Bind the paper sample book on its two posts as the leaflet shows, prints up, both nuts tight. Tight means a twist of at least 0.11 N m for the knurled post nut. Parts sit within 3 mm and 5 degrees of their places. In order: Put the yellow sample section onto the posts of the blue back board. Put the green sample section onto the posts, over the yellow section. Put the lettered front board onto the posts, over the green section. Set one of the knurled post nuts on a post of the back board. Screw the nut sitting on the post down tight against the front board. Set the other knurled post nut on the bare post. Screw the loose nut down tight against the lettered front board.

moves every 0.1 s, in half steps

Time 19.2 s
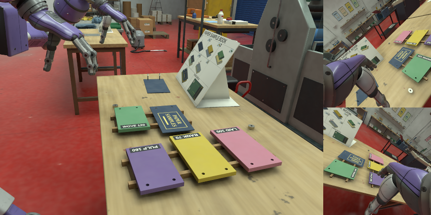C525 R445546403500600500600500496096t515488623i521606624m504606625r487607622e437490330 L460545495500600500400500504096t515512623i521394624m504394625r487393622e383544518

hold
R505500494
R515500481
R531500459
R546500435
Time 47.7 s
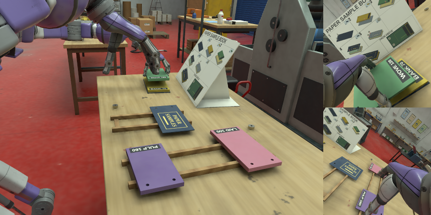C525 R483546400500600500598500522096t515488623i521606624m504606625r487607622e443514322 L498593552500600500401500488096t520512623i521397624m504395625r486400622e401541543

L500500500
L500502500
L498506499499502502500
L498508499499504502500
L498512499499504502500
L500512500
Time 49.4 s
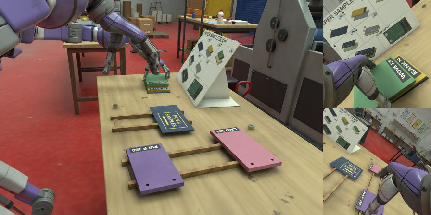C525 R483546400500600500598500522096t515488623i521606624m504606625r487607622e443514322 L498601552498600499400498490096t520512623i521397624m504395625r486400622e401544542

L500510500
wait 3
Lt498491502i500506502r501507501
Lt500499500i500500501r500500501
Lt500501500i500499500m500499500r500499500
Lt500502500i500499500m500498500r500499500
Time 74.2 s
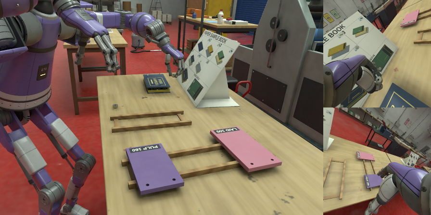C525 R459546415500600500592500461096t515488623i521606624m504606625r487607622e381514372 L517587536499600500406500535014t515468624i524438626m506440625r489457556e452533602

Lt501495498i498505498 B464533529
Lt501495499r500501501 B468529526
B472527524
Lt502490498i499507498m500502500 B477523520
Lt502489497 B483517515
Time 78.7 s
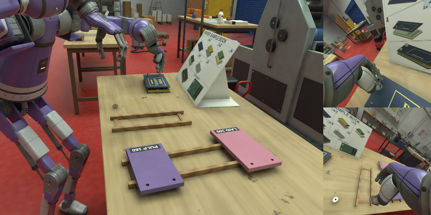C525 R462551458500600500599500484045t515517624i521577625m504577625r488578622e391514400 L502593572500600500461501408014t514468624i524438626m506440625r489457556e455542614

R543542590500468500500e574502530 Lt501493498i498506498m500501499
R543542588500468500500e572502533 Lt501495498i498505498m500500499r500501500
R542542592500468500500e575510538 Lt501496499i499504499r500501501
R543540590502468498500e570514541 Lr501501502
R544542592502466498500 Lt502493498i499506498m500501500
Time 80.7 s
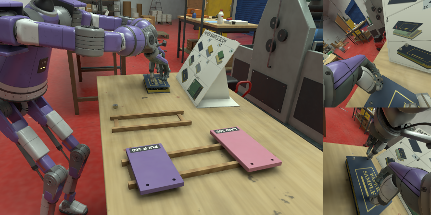C525 R500596539500600499566500575045t515517624i521577625m504577625r488578622e443539459 L502593572500600500461500408014t515468624i523438625m506440625r489457556e455542614

R500514498
R500512498
R500510500
hold
R500510498m500501500
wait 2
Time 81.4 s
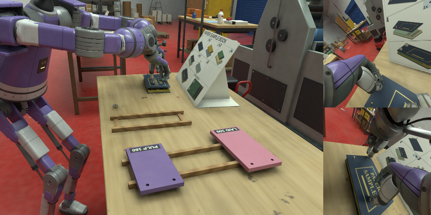C525 R500597539500600500566500575045t515517624i521576625m504576625r488578622e443540459 L502593572500600500461500408014t515468624i523438625m506440625r489457556e454542614

L502504500
Rt499500500 L502510500498500502500
L502512500
Ri500501501 L502512500
L500510500
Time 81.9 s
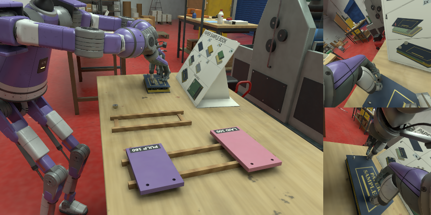C525 R500597539500600500566500575045t515517624i521576625m504577625r488578622e443540459 L502595572499600499461499408014t515468624i523438625m506440625r489457556e454543614

Rt500499501 L500508500
hold
L502502500
Ri500502500 Lt500492498
hold
Rt499499500
hold
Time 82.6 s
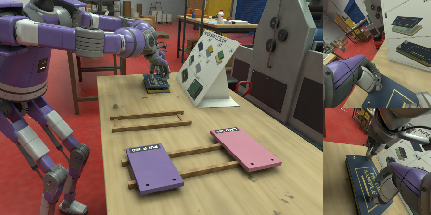C525 R500597539500600500566500575045t515517625i521576626m504577625r488578622e443540459 L502596572500600499461499408014t514468624i523438625m506440625r489457556e454543614

Ri501502500 L500502500500506500500
L500502500500516500500
Ri501503500 L500502500500542500500
L502502502500576500500
Rt499499499 L502500502498598500500
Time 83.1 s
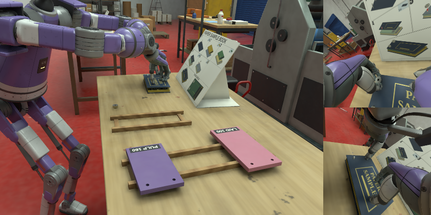C525 R500597539500600500566500575045t515517625i522577625m504577625r488578622e443540459 L502596573499600500428500431014t514468624i523438625m506440625r489457556e449542620

Ri500502500 L500500502498604500500t501491498i499507498m500503499
L500502500500608500500t501490497i499508498
Rt499499500 L500502500500608500500t501489497
L502500500498604500500t501490497
L500502500496594501500t501491497
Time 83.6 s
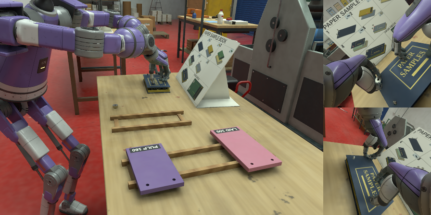C525 R500597539501600500566499575046t515517624i522577625m504577625r488578622e443540459 L502596573499600501402499519014t515467624i523437626m506439625r489457556e431536633

Ri499502501 L500502500498588502500t500492498i499508498
L500502500498582500500t500493498i499507498
Rt500499501m500500501 L502502500498580500500i499508497
L502502500498582502500t501493498
L502502500498584502500
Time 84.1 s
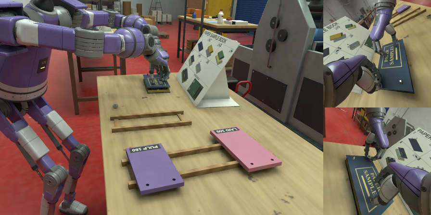C525 R500597539501600500566499575045t515517624i521577626m504577626r488578622e443540459 L503596573500600500441500581014t514467624i523437625m506439625r489457556e429535634

L500502500498586502500t501492498i499508498m500504498e542510478
Ri500502500 L500502500500594502500t501491498i499509498m500505498
Rm500500499 L500500500500602500500t502490497
L500502498500606502500i499509497
L500502498500608500500t502492498i499507498m500504499e575514433
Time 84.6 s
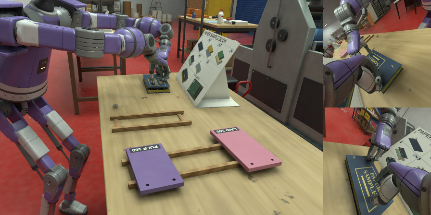C525 R500597539500600500566500575046t515517625i521577626m504577625r488578622e443541459 L503596573500600499527501596013t514468624i524438625m506440625r489457556e444539624

L500500500500606500500t502493498m500503499
L500500500500606500500
Ri500501500m500500501 L500502500502606500500t501496499i499505498m500501499e558502424
L500502500502606500500r500501501
L500500500502606500500e536490441
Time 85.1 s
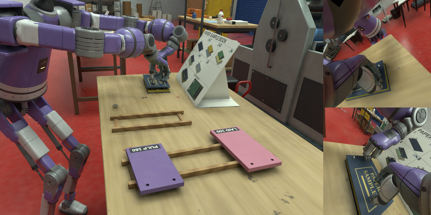C525 R500597539500600500566500575046t515517625i521577625m504577625r488578622e443540459 L503596572500600499595501532015t514468624i523438625m506439625r489457556e461541605

L500500500500608500500t501494498m500502499e530474452
L500500500500608500500t501491498i499506498m500503499e522462465
Re500498498 L500500500500606500500t501490497i499507498e514456476
Ri499500500 L500500500500570500500t502488497i499508498m500505499r500499499
L502500500500530500500t502486496i499509498m500505498
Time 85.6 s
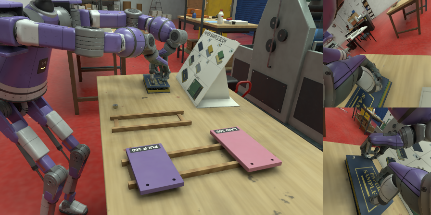C525 R500597539500600500566500575046t515517625i521577625m504577625r488578622e443540459 L502596572500600500588500453013t514468624i523438625m506440625r489457556e466533597

Rt501499500 Li499509497
Lt502489497i499508497m500503498
Lt501491498i499506498m500503499
Ri501500500 L502500502500496500500t501496499i499502499m500501499
L502500502500490500500t500501500i500500501m500500501
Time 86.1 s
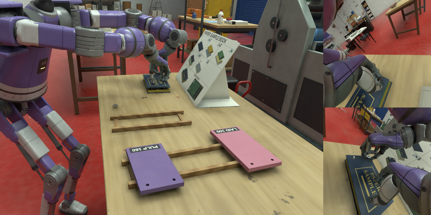C525 R500597539501600500566500575046t515516624i521577625m504577625r488578622e443540459 L502596572499600500589500454015t514468624i523438625m506439625r489457556e466533597

Rm499500500 L502502502500456500500i500499500m500499500e497500504
Ri500499500 L502502502500416500500t500501500i500498500m500498500
L502502502500392500500t501502500i500497500
L500502500500386500500t501504500i500495500m500496500r500500501e475508545
Rt499500500 L500500500500384500500t501505500i500495500m500494500r500502504
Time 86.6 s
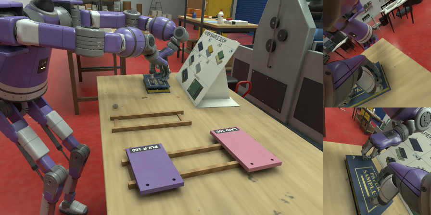C525 R500597539500600500566500575046t515516624i521577625m503576625r488578622e443540459 L503596572500600501594500533023t514472624i524434626m506436625r489457556e463535602

Rm500501500 L500500500498386500500r501503507
L500500500498388500500r501503507e441498580
Rm501501500 L502500500498386500500r500501505
L502498498498386500500r500500503
Ri500499500 L500500500498386502500r500500502
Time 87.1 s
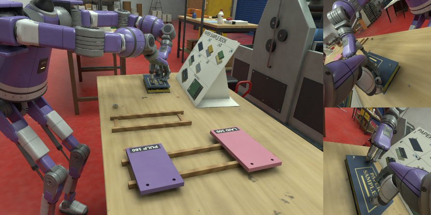C525 R500597539500600500566500575046t515516624i521577625m504577625r488578622e443540459 L503596573500600501520499598029t515475624i523431626m506431625r490460565e448534622

Rt500501500 L500498500498390500500
L500498500498396500500
L500498498498406500500
L500500498498414500500
L500500498500420498500
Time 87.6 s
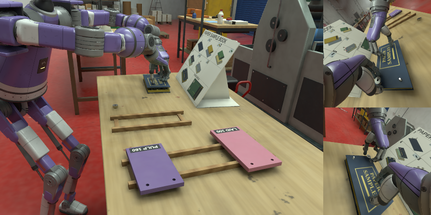C525 R500597539500600500566500575046t515516624i521577625m504577625r488578622e443540459 L502596573499600500438499578029t515475624i523431626m506431625r490460566e431534633

Ri500498500 L500500498500422500500
Rm500499500 L502498498498424500500
L502500500500422500500
Rm499499500 L502500500500416500500
L504500501500408498500e537498482
